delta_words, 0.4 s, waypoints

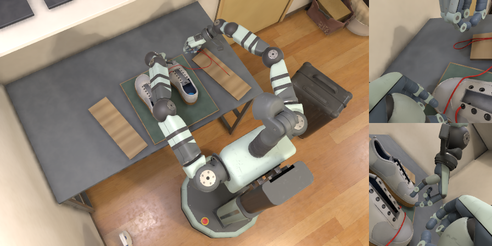R 106 1343 865, -28 95 -12, -92 -30 -25, 0, tips 15 31 90, 16 48 92, 6 36 63, -8 34 56. L -3 1381 805, 32 94 -15, 7 -18 -98, 6, tips 12 -26 104, 13 -52 106, 5 -37 62, -8 -34 56. Base. Camera 2260, 6 94 35, 100 -6 0

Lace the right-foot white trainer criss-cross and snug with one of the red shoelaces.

R right 0t500500500i500500500m500500500r500500499 L left 1 cw 1 tipright 1 close 1t500500500i500500500m500500500r500500500 B500500500
